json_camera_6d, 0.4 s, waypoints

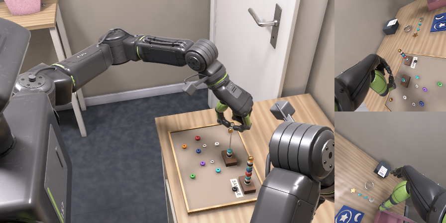R 279 165 609, 5 74 67, 98 -15 9, 96, tips 15 -12 123, 21 106 124, 4 106 125, -13 107 122, -28 104 102. L 178 47 992, 6 74 67, -86 -31 41, 3, tips 18 -32 106, 19 -54 108, 7 -45 65, -10 -41 58, -21 -41 52. Base. Camera 853, -5 -74 -67
{"right": {"position": [0.279, 0.165, 0.609], "rotation": [-0.166, -0.659, 0.734, 0.985, -0.151, 0.088], "gripper": 0.096, "thumb": [0.015, -0.012, 0.123], "index": [0.021, 0.106, 0.124], "middle": [0.004, 0.106, 0.125], "ring": [-0.013, 0.107, 0.122], "little": [-0.028, 0.104, 0.102]}, "left": {"position": [0.178, 0.047, 0.992], "rotation": [-0.511, 0.600, -0.616, -0.858, -0.308, 0.411], "gripper": 0.003, "thumb": [0.018, -0.032, 0.106], "index": [0.019, -0.054, 0.108], "middle": [0.007, -0.045, 0.065], "ring": [-0.010, -0.041, 0.058], "little": [-0.021, -0.041, 0.052]}, "base": [0.000, 0.000, 0.000]}

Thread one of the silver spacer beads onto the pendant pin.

{"right": {"position": [0.279, 0.165, 0.610], "rotation": [-0.166, -0.659, 0.734, 0.985, -0.150, 0.088], "gripper": 0.096, "thumb": [0.015, -0.012, 0.123], "index": [0.021, 0.106, 0.124], "middle": [0.004, 0.106, 0.125], "ring": [-0.013, 0.107, 0.122], "little": [-0.028, 0.104, 0.102]}, "left": {"position": [0.177, 0.055, 1.000], "rotation": [-0.509, 0.601, -0.616, -0.859, -0.306, 0.410], "gripper": 0.000, "thumb": [0.017, -0.033, 0.105], "index": [0.020, -0.049, 0.105], "middle": [0.007, -0.045, 0.065], "ring": [-0.010, -0.042, 0.058], "little": [-0.021, -0.042, 0.052]}, "base": [0.000, 0.000, 0.000]}
